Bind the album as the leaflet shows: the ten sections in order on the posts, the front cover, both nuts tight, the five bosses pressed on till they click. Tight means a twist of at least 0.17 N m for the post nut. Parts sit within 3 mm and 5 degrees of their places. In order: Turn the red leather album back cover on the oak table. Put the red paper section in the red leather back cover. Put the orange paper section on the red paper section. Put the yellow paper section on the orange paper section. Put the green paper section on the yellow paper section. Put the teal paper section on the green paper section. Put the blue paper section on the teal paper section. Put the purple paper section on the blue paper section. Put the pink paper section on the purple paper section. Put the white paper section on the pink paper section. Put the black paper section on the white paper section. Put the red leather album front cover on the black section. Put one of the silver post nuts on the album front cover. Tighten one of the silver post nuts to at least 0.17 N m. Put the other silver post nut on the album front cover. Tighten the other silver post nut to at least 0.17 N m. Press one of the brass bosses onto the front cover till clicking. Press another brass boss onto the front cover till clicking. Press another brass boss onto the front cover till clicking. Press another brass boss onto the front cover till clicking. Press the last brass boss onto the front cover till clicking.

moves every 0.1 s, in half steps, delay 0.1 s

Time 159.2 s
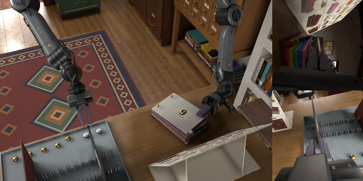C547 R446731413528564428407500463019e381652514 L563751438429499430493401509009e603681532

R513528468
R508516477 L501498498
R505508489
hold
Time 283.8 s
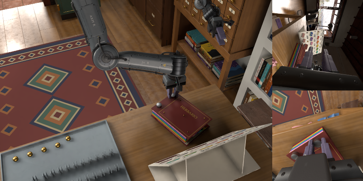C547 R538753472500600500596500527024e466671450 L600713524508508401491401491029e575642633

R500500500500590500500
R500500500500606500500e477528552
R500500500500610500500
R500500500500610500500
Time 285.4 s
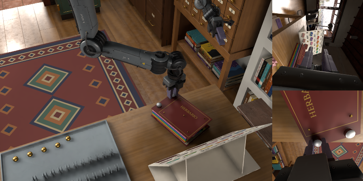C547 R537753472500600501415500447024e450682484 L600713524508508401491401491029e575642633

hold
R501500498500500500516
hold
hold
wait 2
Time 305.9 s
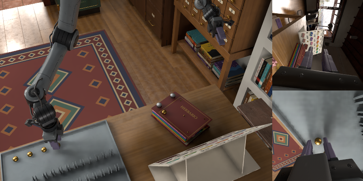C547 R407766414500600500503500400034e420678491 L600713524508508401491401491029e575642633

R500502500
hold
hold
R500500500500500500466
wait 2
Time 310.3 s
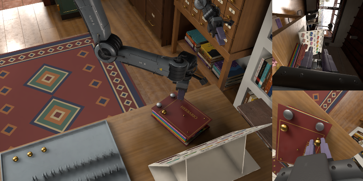C547 R547747465500600500531501595020e468677470 L600713524508508401491401491029e575642633

hold
hold
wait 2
R500502500
R500506500
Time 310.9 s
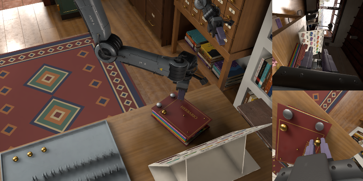C547 R547747465500600500531500595020e468677470 L600713524508508401491401491029e575642633

R500510500
R500512500
R500512500
R500510500
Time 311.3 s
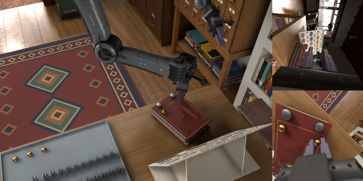C547 R547749465500600500531501595020e467677469 L600713524508508401491401491029e575642633

R500510500
R500512500
R500510500
R500510500
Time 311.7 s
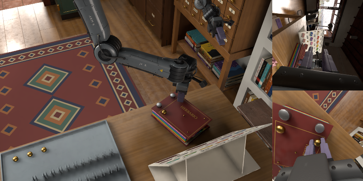C547 R547752465500600500531501595020e467676466 L600713524508508401491401491029e575642633

R500510500
R500510500
R500508500
hold
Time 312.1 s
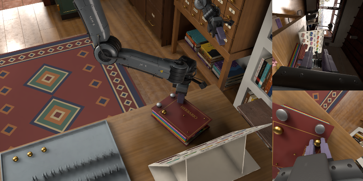C547 R547753465500600500531500595020e467676465 L600713524508508401491401491029e575642633

hold
R500504500500500500514
R500502500
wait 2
R500500500
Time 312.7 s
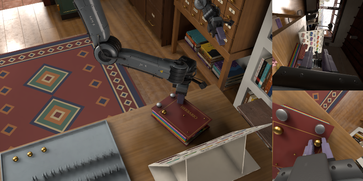C547 R547753465500600500531500595032e467676465 L600713524508508401491401491029e575642633

R500496500
R498490501
R492482498500502500500
R476474491500510500500
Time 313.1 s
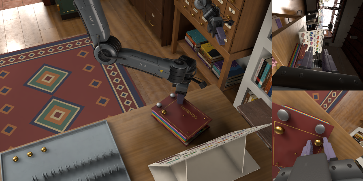C547 R547752465500600500531500595034e467676466 L600713524508508401491401491029e575642633

R455470483500518500500e460520545
R432476477500526500500e442524565
R413484469500534500500e431522574
R396492463500540500500e427514567
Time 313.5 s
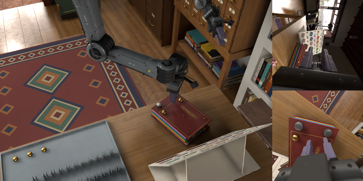C547 R535746461500600500546500589034e459680475 L600713524508508401491401491029e575642633

R389498458499542502500e423506561
R386500455499544502500e423500559
R385500457500544500500e432496556
R385500457500544500500e444492553
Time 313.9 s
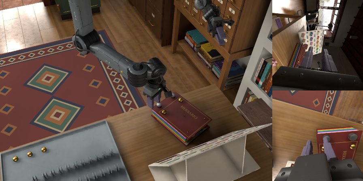C547 R511745452500600500572500570034e442682490 L600713524508508401491401491029e575642633

R387500458499544502500
R387500458499544502500
R387500458500544500500
R387500458500544500500
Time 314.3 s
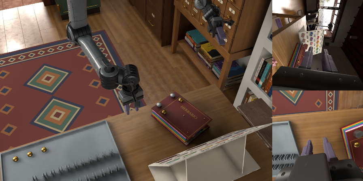C547 R486745443500600501591499542034e433680502 L600713524508508401491401491029e575642633

R389500458499544502500
R390498457498544501500
R388498454498544501500
R386500455499544502500e546508478
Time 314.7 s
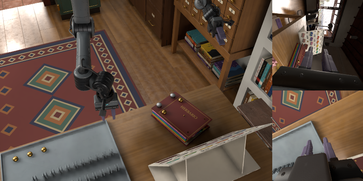C547 R457745432500600500600500504034e439679509 L600713524508508401491401491029e575642633

R390500457500544500500
R390498457500544500500
R389498458499544502500e527508456
R388498456499544502500e505506452
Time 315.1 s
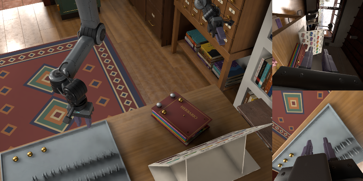C547 R436745425501600500597499475034e448681502 L600713524508508401491401491029e575642633

R388500454499544502500e485506442
R395504454499542502500e464504444
R403510460499538502500e446502456
R422524468499530502500
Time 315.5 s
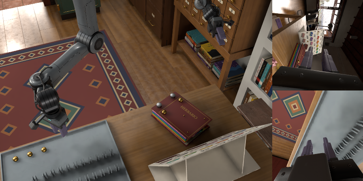C547 R412746416501600500584500445034e446682491 L600713524508508401491401491029e575642633

R437536474499524502500
R444542478500522500500
R450542478498520499500
R464534481498514501500
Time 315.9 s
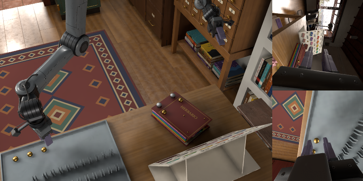C547 R396756410501600500570500429034e428680485 L600713524508508401491401491029e575642633

R476522489499510502500
R489512495
hold
hold
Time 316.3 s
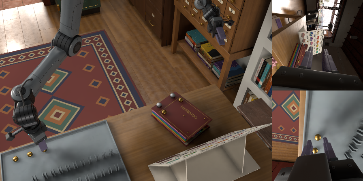C547 R393759408500600500567500426034e424680483 L600713524508508401491401491029e575642633

hold
R502508501
R501518502
R501526502
R502530501
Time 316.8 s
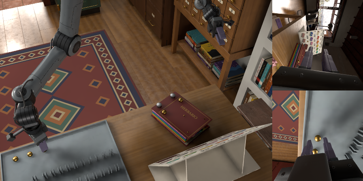C547 R393761409500600500567500426034e423679484 L600713524508508401491401491029e575642633

R501526498
R500518500
hold
R500502500
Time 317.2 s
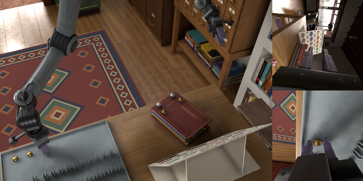C547 R393766409500600500567500426034e420678483 L600713524508508401491401491029e575642633

hold
hold
R500500500500500500466
hold
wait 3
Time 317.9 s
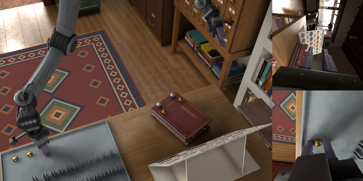C547 R393767409500600500567500426029e420678483 L600713524508508401491401491029e575642633

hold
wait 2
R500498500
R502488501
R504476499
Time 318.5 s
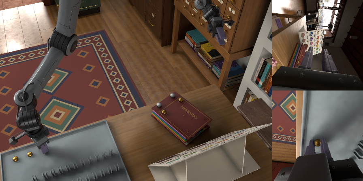C547 R393766409500600500567500426020e420678483 L600713524508508401491401491029e575642633

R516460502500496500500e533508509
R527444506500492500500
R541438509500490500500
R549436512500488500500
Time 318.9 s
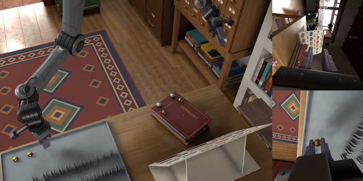C547 R398756409500600499570500429020e427680486 L600713524508508401491401491029e575642633

R562446515502484499500
R578462518502480499500
R596480521502476501500
R609494524502472501500
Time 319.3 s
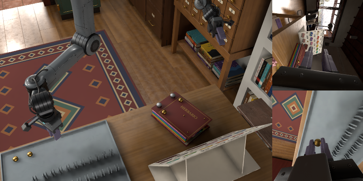C547 R413745413500600499579500439020e443682487 L600713524508508401491401491029e575642633

R617500527500470500500
R617500527500468500500
R617502527501468498500
R618502525501470498500
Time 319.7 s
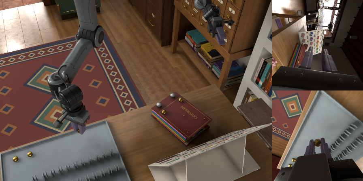C547 R441745419499600500592501461020e446681500 L600713524508508401491401491029e575642633

R618500525501470498500
R618502525501470498500
R618502525501470498500
R617500527501470498500
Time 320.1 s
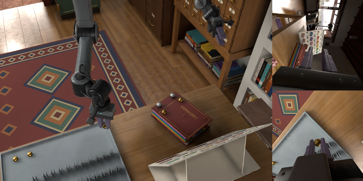C547 R464745424499600500598501480020e442681503 L600713524508508401491401491029e575642633

R618500525501470498500
R618502525500470500500
R618502525500470500500
R616500524501470498500
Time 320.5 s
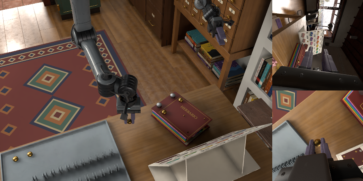C547 R490745430499600500600501503020e439681496 L600713524508508401491401491029e575642633

R616500524501470498500
R618500525500470500500
R616500524500470500500
R614500524501470498500
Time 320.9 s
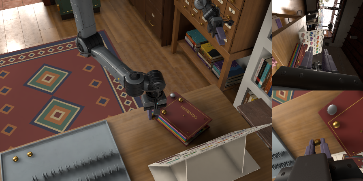C547 R519745436499600499596501529020e450682481 L600713524508508401491401491029e575642633

R604500523501472498500
R594502522501476498500
R582504519500480500500
R569506513500482500500
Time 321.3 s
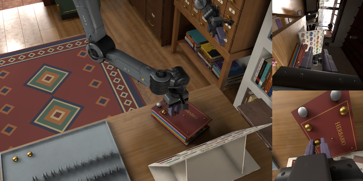C547 R540746441499600499589501546020e462679471 L600713524508508401491401491029e575642633

R551504510501486498500e536488483
R533502507501490498500
R517502507
hold
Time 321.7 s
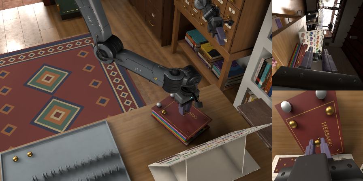C547 R548747443500600500585500553020e468677468 L600713524508508401491401491029e575642633

hold
hold
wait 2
R500504500
R502508501
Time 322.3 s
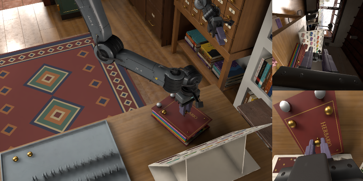C547 R548747443500600500585500553020e468677467 L600713524508508401491401491029e575642633

R502510501
R502512501
R500512500
R500512500
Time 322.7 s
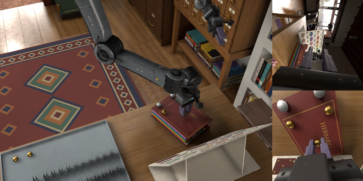C547 R548749443500600500585500553020e468676466 L600713524508508401491401491029e575642633

R500510500
R500510500
R500510500
R500510500
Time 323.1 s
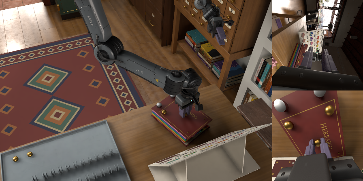C547 R548752443500600500585500553020e468676465 L600713524508508401491401491029e575642633

R500510500
R500512500
R500508500
hold
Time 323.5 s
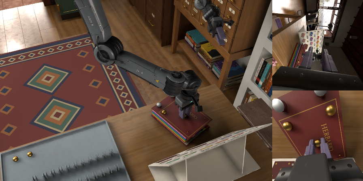C547 R548753443500600500585500553020e468676464 L600713524508508401491401491029e575642633

hold
R502504501500500500514
R502502501
hold
R502500501
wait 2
